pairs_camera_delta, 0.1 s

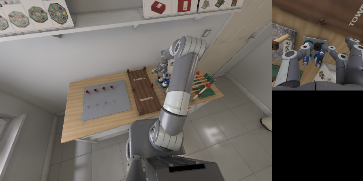R 257 -150 1002, 1 55 84, -54 -70 47, 24, tips 0 -25 176, 30 94 176, 0 22 178, -30 100 175. Base. Head -5 57. Camera 922, 0 -54 -84

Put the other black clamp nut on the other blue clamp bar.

position x=+53 y=-2 z=+6 rotation rx=+0.5 ry=-4.0 rz=-6.1 grip=-15 thumb thumb_x=+0 thumb_y=+11 thumb_z=-4 index index_x=+0 index_y=+0 index_z=+0 middle middle_x=+0 middle_y=-18 middle_z=-6 ring ring_x=+0 ring_y=+0 ring_z=+0 | base forward=+0 left=+0 turn_left=+0.0 | head pan=+0.1 tilt=+0.0
